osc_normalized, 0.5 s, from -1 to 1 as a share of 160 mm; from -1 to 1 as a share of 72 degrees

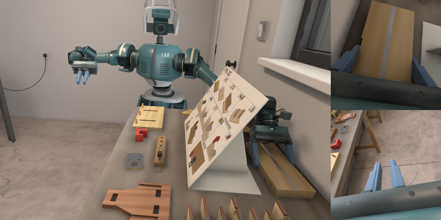R 490 -240 984, 81 29 -51, 34 -94 0, 18. L 700 576 856, 70 17 -69, 22 -97 -1, 97. Base. Camera 1320 368 1240, -90 -22 -37, -25 97 5

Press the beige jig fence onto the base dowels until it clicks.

[0.000, 0.000, 0.000, 0.000, 0.000, 0.000, 0.68, -0.029, -0.041, 0.158, 0.001, -0.003, 0.000, -0.58, 0.000, 0.000, 0.000]
